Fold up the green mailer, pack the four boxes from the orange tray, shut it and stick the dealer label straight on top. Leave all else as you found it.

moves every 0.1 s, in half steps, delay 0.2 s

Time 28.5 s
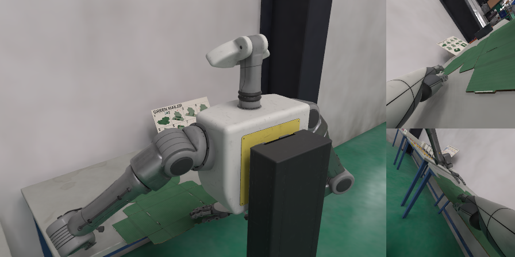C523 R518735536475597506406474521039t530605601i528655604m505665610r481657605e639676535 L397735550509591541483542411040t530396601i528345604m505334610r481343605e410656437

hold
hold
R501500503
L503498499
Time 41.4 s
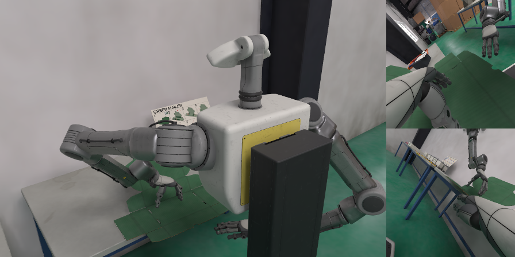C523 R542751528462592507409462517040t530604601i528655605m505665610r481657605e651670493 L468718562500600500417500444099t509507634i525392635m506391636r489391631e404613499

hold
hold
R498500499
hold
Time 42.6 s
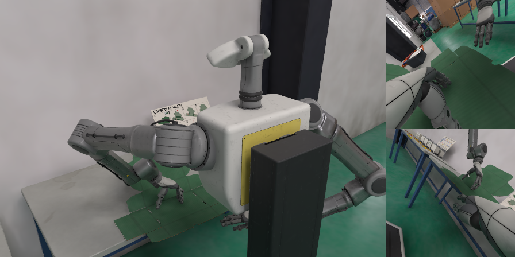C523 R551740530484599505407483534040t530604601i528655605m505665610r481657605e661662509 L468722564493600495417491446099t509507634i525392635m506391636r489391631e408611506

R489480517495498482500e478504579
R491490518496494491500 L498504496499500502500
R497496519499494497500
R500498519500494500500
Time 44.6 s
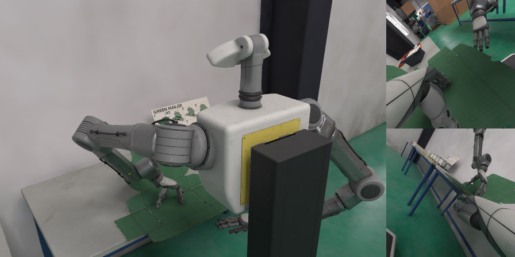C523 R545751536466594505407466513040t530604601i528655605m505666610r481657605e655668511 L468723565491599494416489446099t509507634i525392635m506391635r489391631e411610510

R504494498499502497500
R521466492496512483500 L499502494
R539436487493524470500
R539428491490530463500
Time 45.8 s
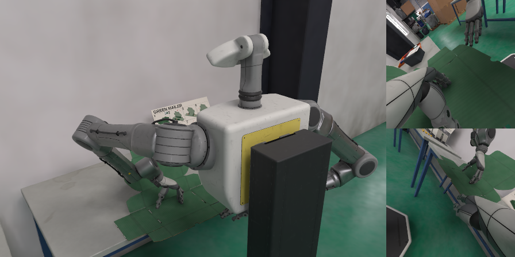C523 R552734540500600500406500533040t530604601i528655605m505665610r482655606e659659535 L468723565490599494416489446099t509507634i525392635m507391636r489391631e411610510

R503498521500494500500r498502498 L499502497
R506500520500494500500
R507500519500494500500r498502498
R510498518500494500500 Lm500499500
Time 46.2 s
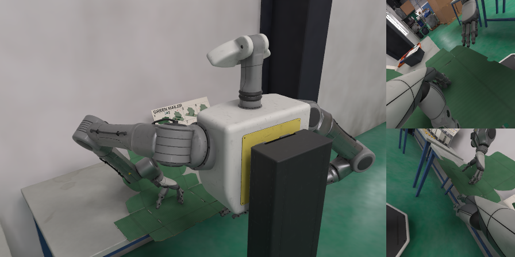C523 R552734544500600500404500528040t530604601i528655605m505665611r482656606e659656541 L468723565490599494416489446098t509507634i525392635m507393635r489391631e411610510

R514500516501494503500r498500499
R523512493502496511500r499500499
R528528471504498519500r500499500 Lm500498500
R512542458506494528500r501500501 Lm500498501
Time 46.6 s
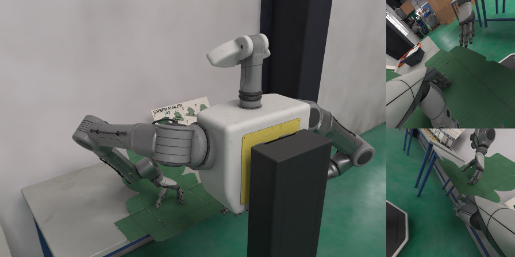C523 R554734548498600500403498523040t530604601i528655605m506665610r480657605e660652545 L468723565490599494416489446098t509507634i525392635m507392635r489391631e411610510

R486552463507490533500
R450564466506488535500 Lm500498501
R428566468506488532500r500500499 Lm500498500
R443544478503492521500r500501498
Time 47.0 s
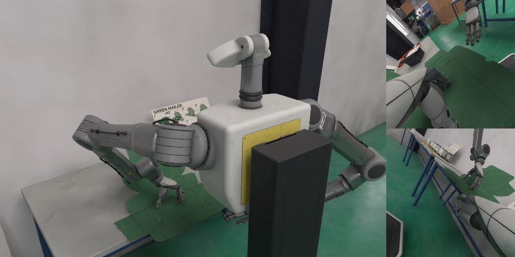C523 R554743541478598504404478518040t530604601i528655605m505666610r481657605e664656526 L468723565490599494416488446098t509507634i525392635m506392636r489391631e411610510

R476516489502496508500 Lm500497500
Rr500501498
Rr500502497
hold
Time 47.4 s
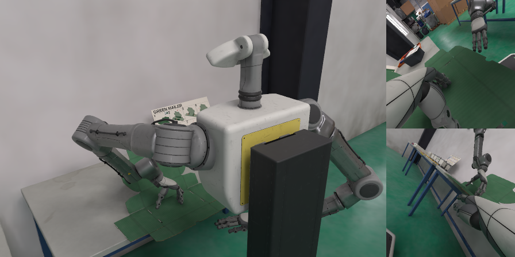C523 R544751538466594504407466512040t530604601i528655605m505666610r481655607e655668513 L468723565490599494416489446099t509507634i525392635m507392635r489391631e411610510

Rr500503497
L503502495
Rr500503496 L506504490m500496500
Rr500502497 L509504486
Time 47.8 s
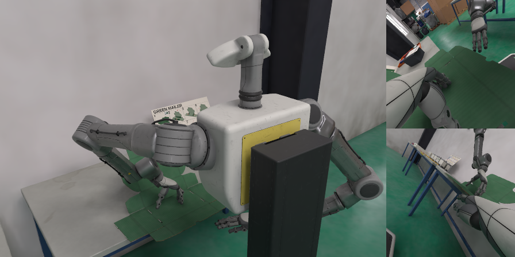C523 R544751538466594504407466512040t530604601i528655605m505666610r481655607e655668513 L468723565490599494416489446099t509507634i525392635m507392635r489391631e411610510

Rr500501499 L511504483
Rr500499500 L509500486
L503490492m502498500
Rr500499501 L495488504502496497500
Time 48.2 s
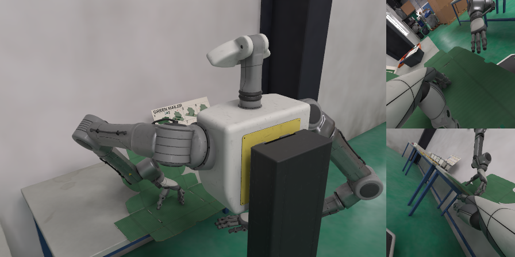C523 R544751538466594504407466512040t530604601i528655605m505666610r481658604e655668513 L469723563490599494417489446099t509507634i525392635m505390635r489391631e411609511

L483494520509488486500m501501500
L478508519512484481500m500502500
L481516507510488488500
L493518500506494494500m499502500
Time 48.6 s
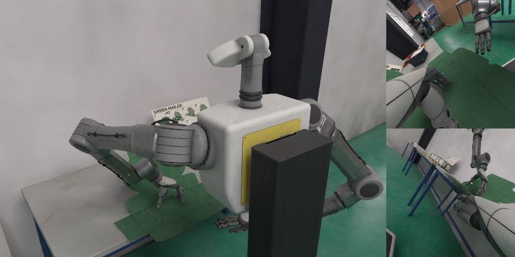C523 R545751538466594504407466512040t530604601i528655605m505666610r481657605e655668513 L468722565496600497419495442100t509507634i525392635m507389635r489391631e409611507

L500522500
R503500499 L503520499
L499516497
hold
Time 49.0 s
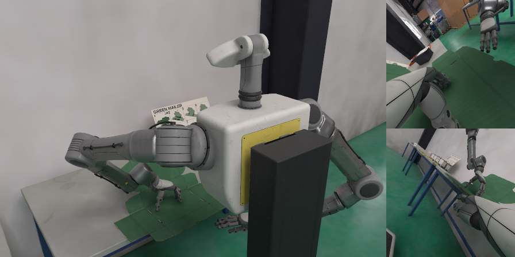C523 R544751538466594504407466512040t530604601i528655605m505666610r481657605e655668513 L467725566501600501421501439099t509507634i525392635m507393634r489391631e406621499

Lm499498502
Lt500499500
R479500515 Lm499497502
R442504539501500503500
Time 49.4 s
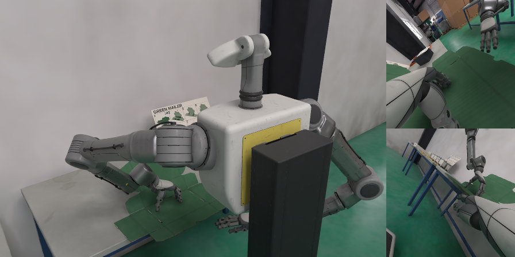C523 R545751538466594504407466512040t530604601i528655605m505666610r481657605e655668513 L467725566501600502421502439099t509507633i525392635m507393634r489391631e406622499

R418504555 Lt500499501
R421502549500500504500 Lm499497502
R441500536 Lt500498501
R460498522501500503500 Lm498496502
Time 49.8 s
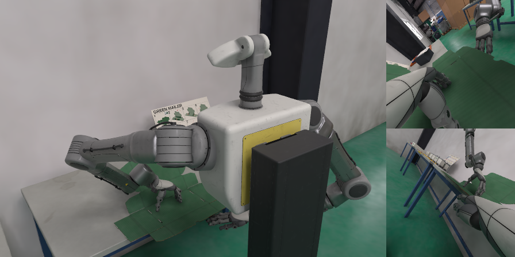C523 R533752546465594505407465512040t530604601i528655605m505666610r481657605e648673521 L467725566501600502421502439099t509507634i525392635m507393635r489391631e406622498

R479490508r500500499 Lt500499500
R496476495 Lm498495501
R504464479 Lt500499499
R505460458499498497500r499500500 Lm497495501
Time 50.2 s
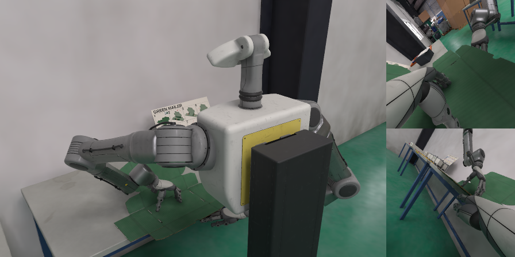C523 R526751549464593505408463512040t530604601i528655605m505666610r481656606e642676527 L467725566502600502421503439098t509506634i525392635m507393636r489391631e406622498

R502458444500498496500
R498458440502500494500r500501499e516488505 Lm497495501
R494452454501500491500r501503497e510486530 Lm497495501
R493444481500500488500 Lm498495501
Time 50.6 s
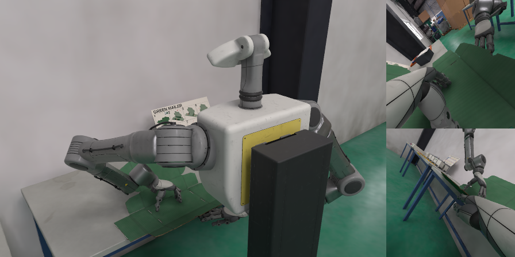C523 R527743541466594504407466512040t530604601i528655605m505666610r480654608e646673528 L466725566502600502421503439099t509507633i525392635m507392635r489391631e406622498

R491436506498498485500 Lt500499501
R490434520497498482500r500505494
R485434528498498477500 Lm499495501
R479438534499500476500r499506493
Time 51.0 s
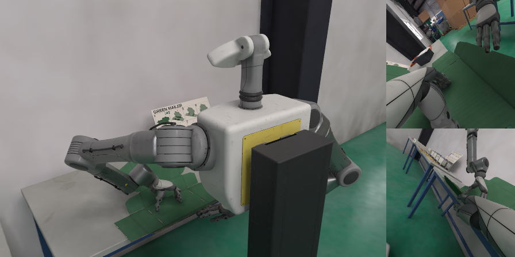C523 R526733537476597503404475513040t530604601i528655605m505666610r482653609e646670539 L466725566502600502421503439098t509506633i525392635m506391636r489391631e406622498

R472442541497500472500r499507492 Lm500495500
R466450547496500469500r497508491
R461458551496498465500r496508490
R454468554496498462500r495509489
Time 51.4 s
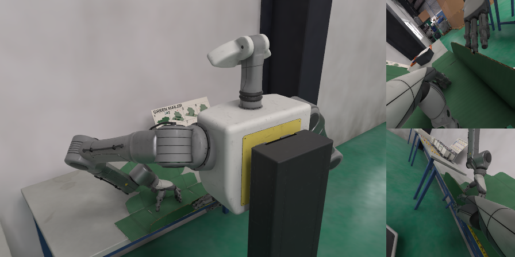C523 R522722544494600500401494513040t530604601i528655605m505666610r484652610e637665560 L466725567501600502421502438098t509506634i525392635m505391635r489391631e406622498

R462478559496500465500r494508490
R480488568498502470500r494507492 Lm501495501
R496502562498502480500r493504494e464460549
R498520544498502489500r494502497 Lt500501500
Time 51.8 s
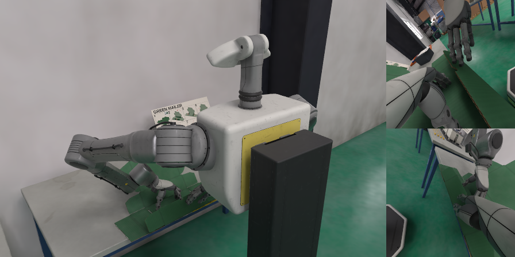C523 R516716555519598498402519512040t530604601i528655605m505666610r483660600e616659580 L466725567501600502421502438098t509506634i525392635m506391635r489391631e406622498

R499526528r495500499
R499522516499504494500m494499501r499496506
Rm491498503r503494508
Rm489498503r504497504 Lm502495500
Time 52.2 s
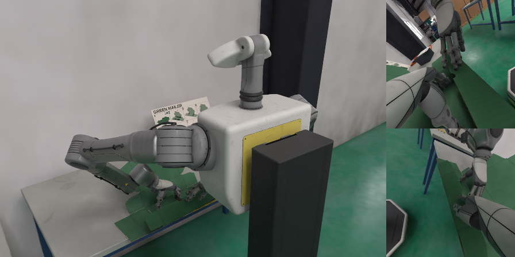C523 R516718561522598497403522510041t530604601i529655605m515667608r477663596e613654586 L466725567501600502421502438098t509506634i525392635m505391635r489391631e406622498

Rm487498503r504495507
Rm486498503r505494508 Lt500501499
Rm484498503r505493509
Rm483498503r505494508 Lm502496501
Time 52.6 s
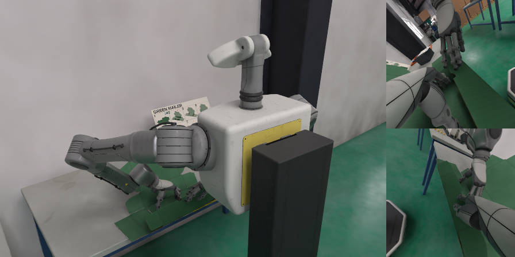C523 R516718562520598498403520510040t530604601i529654605m516666609r478661599e614654585 L466725567501600502422502438098t509506634i525392635m506391635r489391631e406622498

Rm481498502r506493508 Lt500501500m502496501
Rm480498502r506493509
R495508492m479498502r507492510
R489496469m478498502r507492510 Lm502496501
R497494448499506497500m479499501r509492510
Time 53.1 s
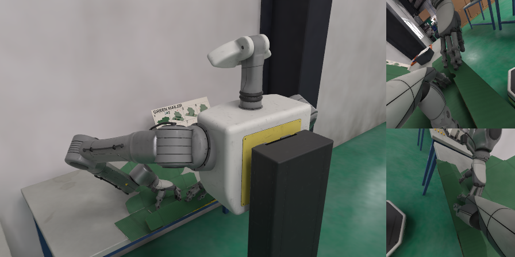C523 R516718562520598498402520509039t530604601i529654605m515665610r478660601e614654586 L466725567501600502422502438099t509506634i525392635m506391635r489391631e406622498

R520502442501506517500m482500498r507493508 Lt500501500
R540514440503504533500m490501497r499501498 Lm502496501
R548528443504502538500m494500499r498505494
R543544447506502539500m497500499r498505494
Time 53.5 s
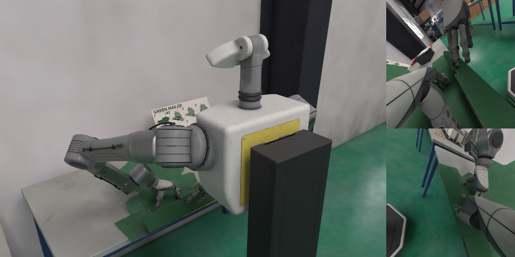C523 R516716553514599498402515512039t530604601i529655605m495664612r484652611e617659580 L466725567501600502422502438099t509507634i525392635m507391635r489391631e406621499

R534558453504502538500m500499500r500503496
R539556465504502527500m509501500r501502498
R554538487502504511500m511501501 Lm501496501
R578518523500506500500m510501501e564452481
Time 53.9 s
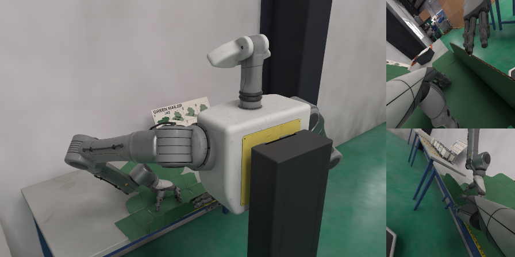C523 R523724543487599501402487513039t530604601i529655605m492665609r480655607e639665558 L466725567501600502422502438099t509507634i525392635m507391635r489391631e406622498

R606508560498506492500m506499501
R597504567498506492500
R555502537
hold
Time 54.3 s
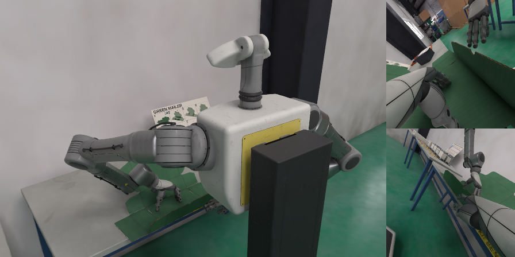C523 R538728546484599503403484516040t530604601i529655605m504666610r481656606e653657551 L466725567501600502422502438099t509506634i525392635m507391635r489391631e406622498

hold
hold
Lt500501499
R504502505
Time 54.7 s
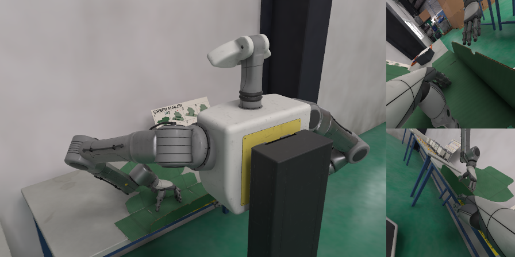C523 R545729551486599502403486517040t530604601i528655605m505665610r481656606e657651551 L466725567501600502422503438099t509507634i525392635m507391635r489391631e406622498

R523514531500498500500
R541524559500496500500
R529514570
R503494570500498500500
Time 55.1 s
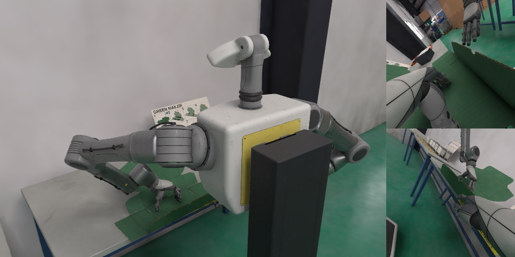C523 R546730553486599502402486517040t530604601i528655605m505665610r481656606e658650552 L466725567501600502422503438099t509507633i525392635m507391635r489391631e406622498

R492486568500490500500 Lt500500501
R495486571501482498500
R497486572501476498500
R492486568500476500500r499501499
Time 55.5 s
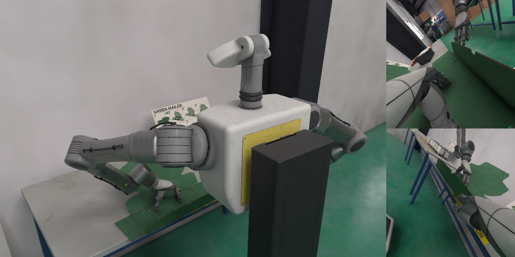C523 R549730567486599502402486513040t530604601i528655605m505665610r482656606e657643561 L466725567502600502422503438100t509507633i525392635m507391635r489391631e406622498

R480486558500474500500r498501498
R464488549498470499500
R452490543498468499500m499501499 Lt500500499
R444492543498466499500
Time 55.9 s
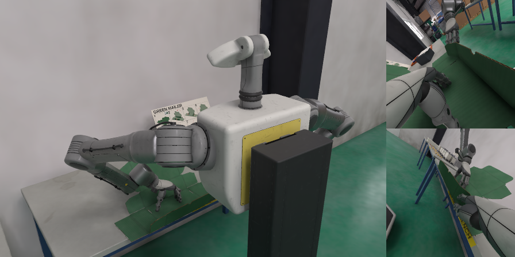C523 R548728581486599500401486496039t530604601i528655605m506665611r481656606e649631577 L466725567501600502422503438099t509507634i525392635m507391635r489391631e406622498

R439496540498468499500m498502498r501500501
R436498538500472500500 Lt500499500m500496501
R433500526501474498500
R434502518499474497500
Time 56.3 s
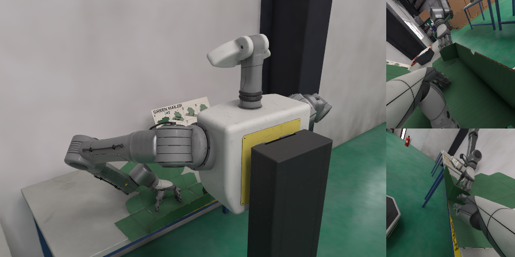C523 R537727590486599496405486473039t530604601i528655605m505665611r480657604e630622595 L466725567501600502422503438100t509507633i525392635m507391635r489391631e406622498

R435504501499468497500 Lt500498501
R439506485500462500500e400498527
R455508467500468500500i501501499m501500500
R474510460500480500500
